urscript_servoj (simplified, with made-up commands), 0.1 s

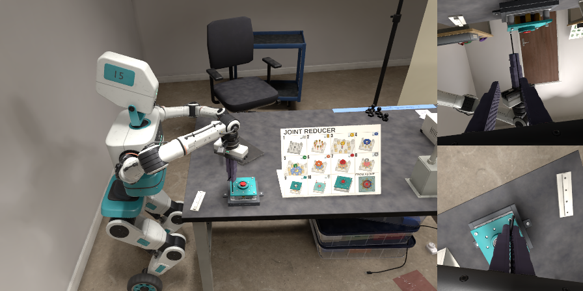R joints 142 39 -130 82 128 -94 156, 479 -283 141, 0 0 -100, -82 57 0, 3. L joints 66 41 -60 103 141 -38 118, 461 -54 162, 0 -100 0, 100 0 0, 36. Torso joints 210. Base. Camera 451 -1253 990, -2 82 -57, 100 -2 -6
right: servoj([2.4847, 0.6746, -2.2640, 1.4371, 2.2335, -1.6420, 2.7145])
right: rq_move(248)
left: servoj([1.1449, 0.7070, -1.0430, 1.7936, 2.4678, -0.6696, 2.0667])
left: rq_move(183)
set_torso([0.210])
set_base([0.000, 0.000, 0.0000])

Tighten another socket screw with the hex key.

right: servoj([2.4767, 0.6720, -2.2344, 1.4087, 2.2277, -1.6752, 2.4760])
right: rq_move(255)
left: servoj([1.1454, 0.7057, -1.0439, 1.7918, 2.4673, -0.6698, 2.0667])
set_base([0.000, 0.000, -0.0005])
